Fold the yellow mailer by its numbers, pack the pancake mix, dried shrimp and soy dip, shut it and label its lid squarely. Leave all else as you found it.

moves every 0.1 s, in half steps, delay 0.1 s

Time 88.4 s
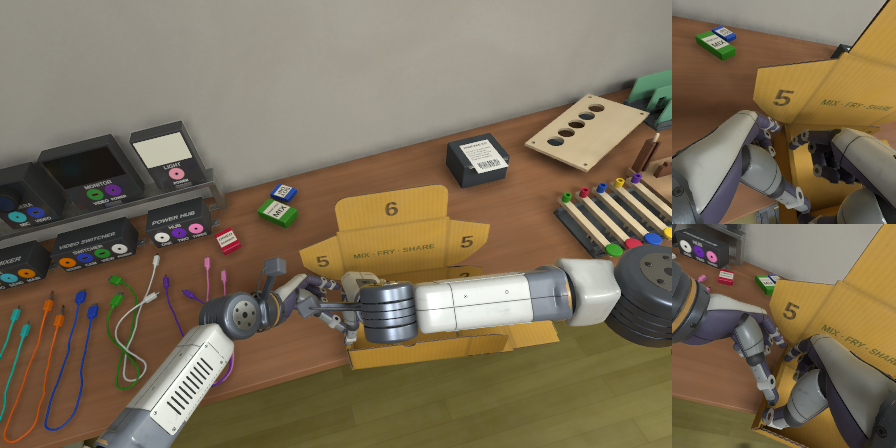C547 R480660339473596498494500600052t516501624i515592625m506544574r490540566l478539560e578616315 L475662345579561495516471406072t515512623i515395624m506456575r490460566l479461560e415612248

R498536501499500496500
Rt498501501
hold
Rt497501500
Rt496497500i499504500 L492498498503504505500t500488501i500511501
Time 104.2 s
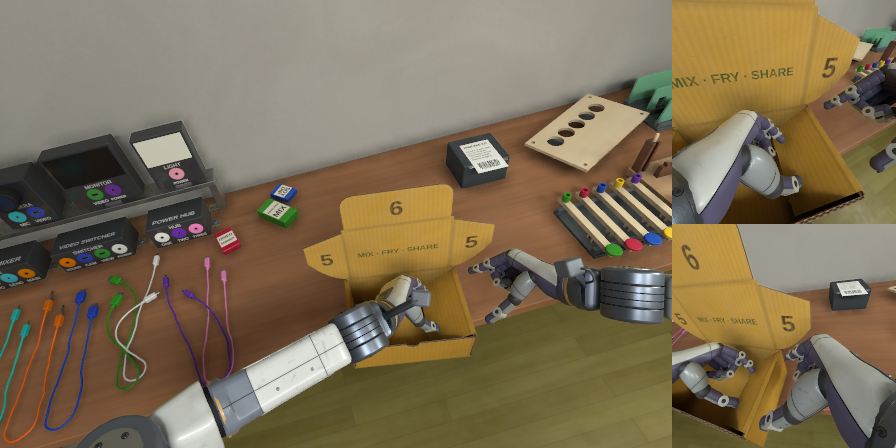C547 R542659346428570496495500600062t515493624i515596627m506544574r490540566l478539559e658629304 L518670344561579503507499400034t515487625i515420625m506457574r490459566l478461559e425615269

hold
R501500502
Li500500501
R500500500
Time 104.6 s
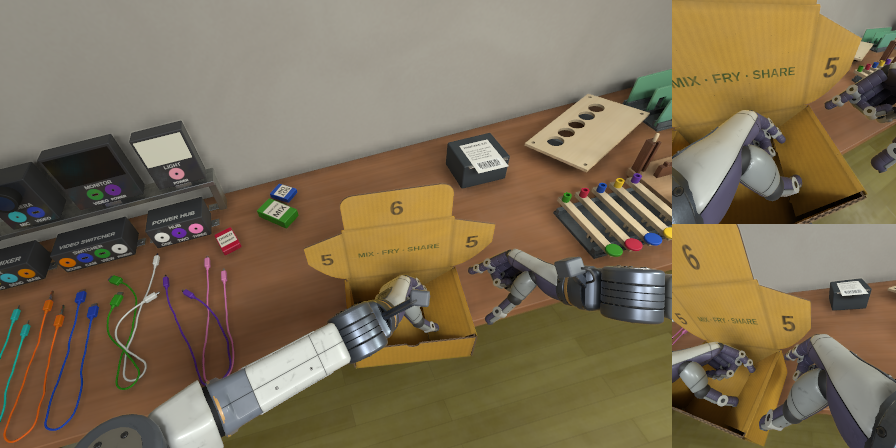C547 R541659346428570496494500600061t515493624i515596627m506544574r490540566l478539559e658629304 L517670345561579503507499400034t515487624i515419625m506457574r490459566l478461559e425615269

R502498499
hold
hold
hold
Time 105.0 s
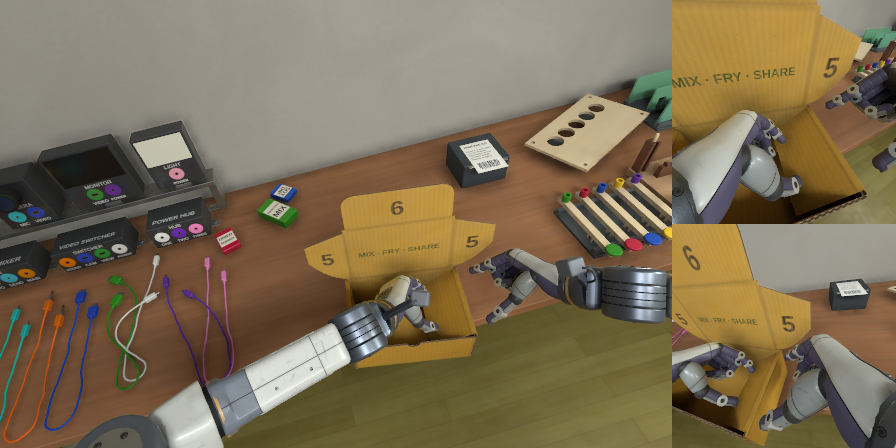C547 R542659346428570496494500600061t515493624i515596627m506544574r490540566l478539559e659628304 L517670345561579503507499400034t515487624i515420626m506457574r490459566l478461559e425615269

R499544498501500502500t500506500i500500499
R496584498i500496499 L503504501
R483586497 L513518501
R472554497t500502500i500502499e473534506 L524532501497502499500i500501500
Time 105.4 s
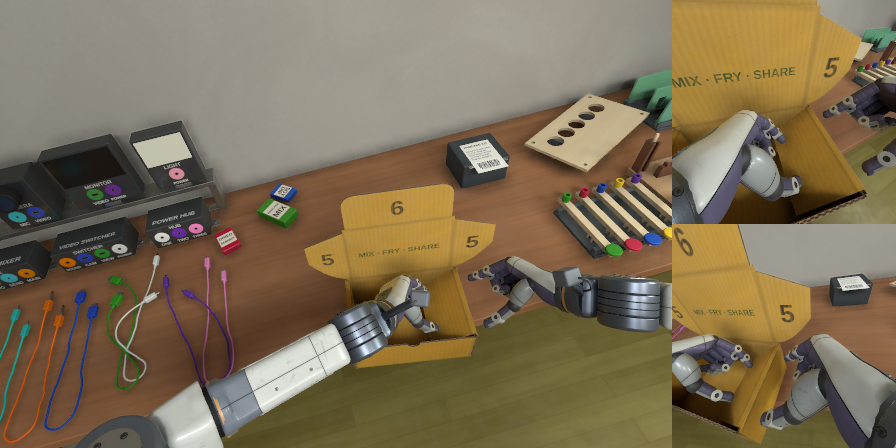C547 R541666346428569496494500600055t515498624i515593627m506544574r490540566l478539560e658634303 L517670344561579503507499400034t515487624i515419626m506457574r490459566l478461559e425615269

R476524499t500514501i500494501m500500498r500500499l501500499 L530536502
Rt500505500i500497500m500500499r499500500l501500500 L532532501
Rt501510500i501489500m500500498r500500498l500500498 L534522501
Rt501515499i501483499m500500497r500500497l500500497 L534512501
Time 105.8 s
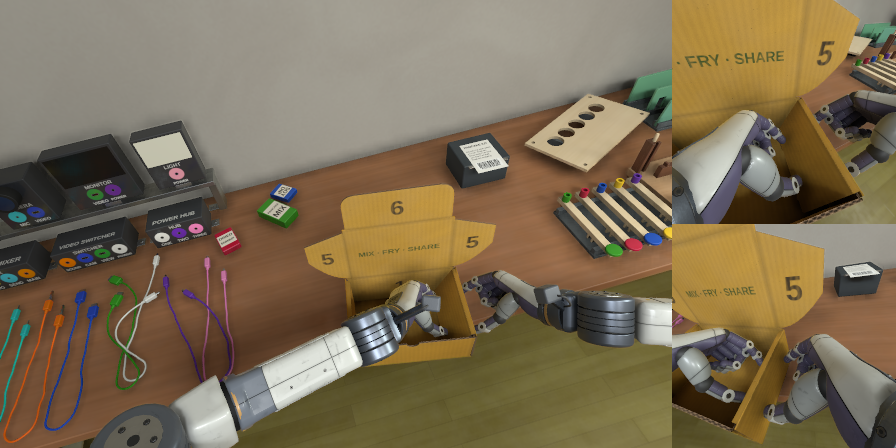C547 R537673346428569496495500600044t515507625i515589626m506544573r490540565l479539559e655638303 L523677345562579502506498400034t515487624i515420626m506457574r490459566l478461559e428621274

R496500498t501511500i501487500m500500497 L534502501e518506524
R491500497t502503500i502495500m500500497r500500497l501501498 L536502500i501499500e519502526
R488500496t503496500i502500500m500500497r500500497l501501498 L540500500t503499501
R486500497t503493500i502503500m500500497l500500498 L536500500t504499501i503498500
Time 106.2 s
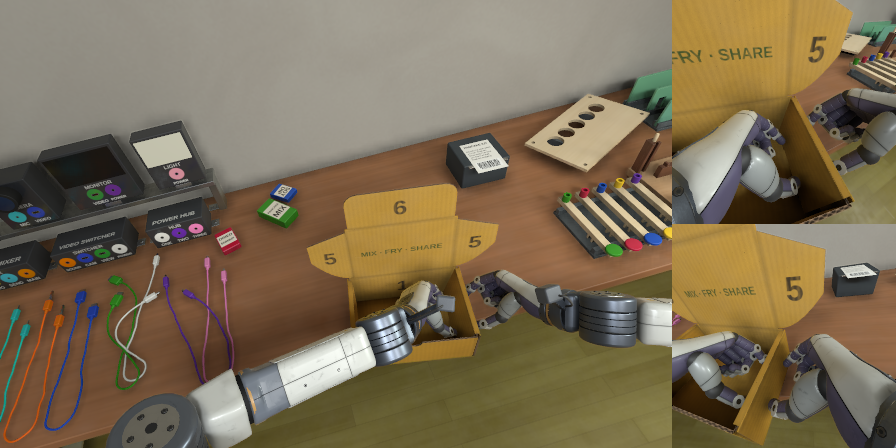C547 R538673346428570497496500600033t512515624i513583626m506544570r490540562l479540556e655638303 L528677345561579502507498400034t512487624i513421625m506457574r490459566l478461559e430621277

Rt503492500i502504500m500500497r500501498l500500498 L526498500
Rt503492500i502505500m500500499 Lt505499501
Ri502506500m500500501r500501501l500500501 Lt506500501
Rt504493501m500500503r500500502l500500502 Li504500501
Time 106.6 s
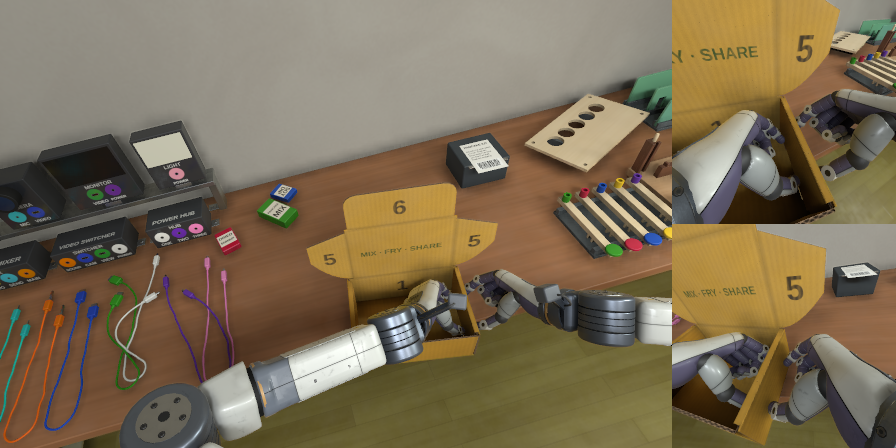C547 R538673346429570497496500600039t511510624i513584626m506544566r490541559l479540554e655638304 L531677346561579502507497400033t512485624i513419625m506457574r490459566l478461559e432621280

Ri502506500m500500504r500500503l500499503 Lt507501501
R495500508499492503500t505494500r500500503 L521498510501498497500i504501501
R510502529498484501500m500500503l501500502 L537498531501492497500t507502500
R524502551498478501500r500500502 L551498548502486499500t507503500i504502501
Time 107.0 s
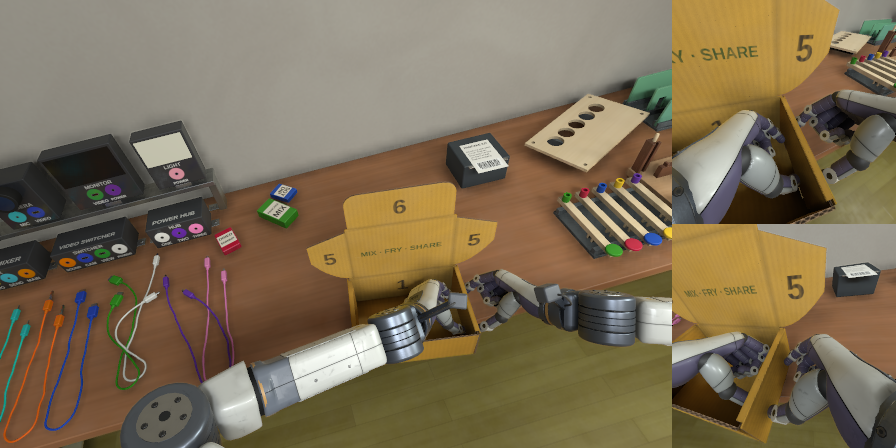C547 R538673347429570496494500600042t510508624i513586625m506544570r491541562l478539557e655638304 L531677346561579503508497400032t513485625i514418625m506457574r490459566l478461559e433622280

R529504560498476501500i502504500l500500501 L556498557502482499500t508503499i505502500
R519502547499482503500m500500501 L547498543501486497500t508503500
R504500524 L531496522i504502500
Rt505497501l500500501
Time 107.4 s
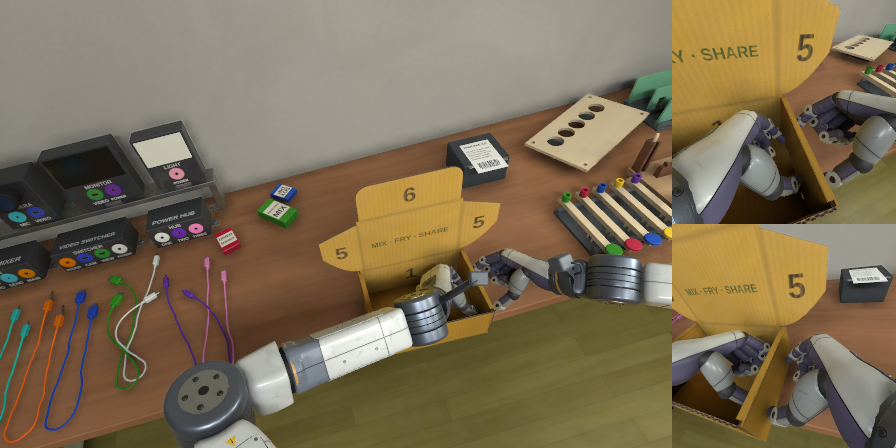C547 R545674357430570487482500598046t510505624i512589625m506544572r491541564l479539558e658628304 L538677356560580510520497402033t514486624i515419625m506457574r490459566l478461559e441625288

Rr499500501 Lt508503500
hold
Rm500500501 B501500500
Li503502501 B508501499
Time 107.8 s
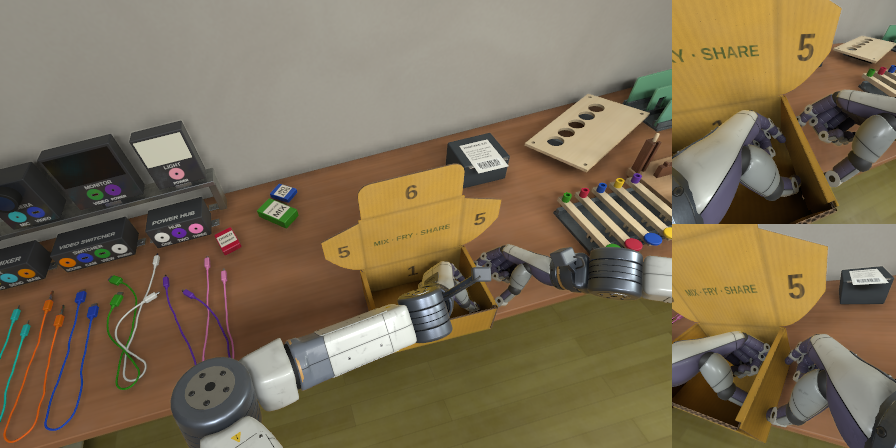C547 R546673359430570487481500598047t510504624i512588625m506544573r490541565l478539559e658627305 L539677357560580511521497402034t514487624i515419625m506457574r490459566l478461559e442626289

Lt509502501i503502501 B520503496
B534505493
B546507491
L514500503501502497500 B555509489
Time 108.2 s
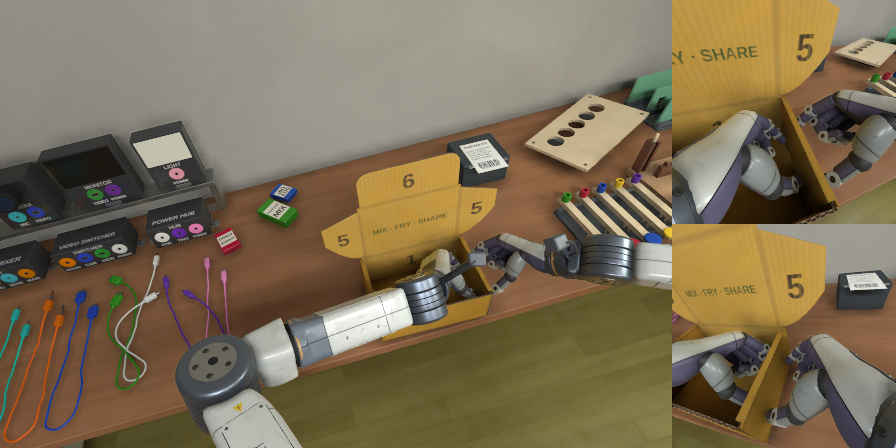C547 R546673368430570488483500599048t510503624i512588625m506544573r490541565l478539559e657627311 L538677367560580510520498402034t515487625i515420626m506457574r490459566l478461559e441626298

B560511488
B560511488
B556510489
Lt509502500 B549510491
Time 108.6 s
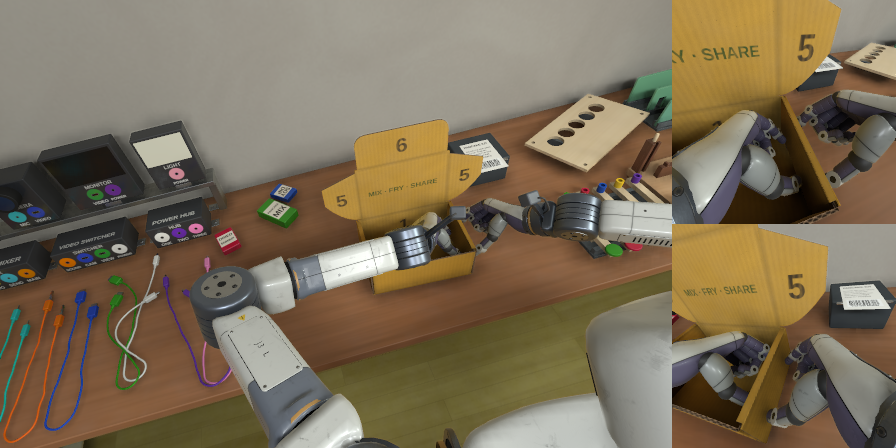C547 R545673394429570490486500599048t509503624i512588625m506544573r490541565l478539559e654627332 L537677393560580508517498401034t515487625i515420626m506457574r490459566l478461559e438626326

B540508492
Li502501500 B527505495
B513503497
hold
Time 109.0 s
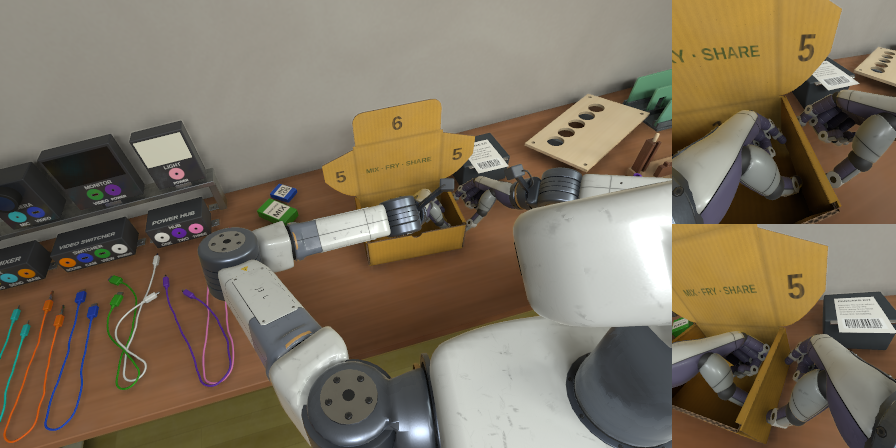C547 R544674410429570491488500599048t509502624i512588625m506544573r490541565l478539559e652626347 L536677409560580507514498401034t515488625i515421626m506457574r490459566l478461559e436626346

Lt509501500i502500500
Lt509501500
hold
hold
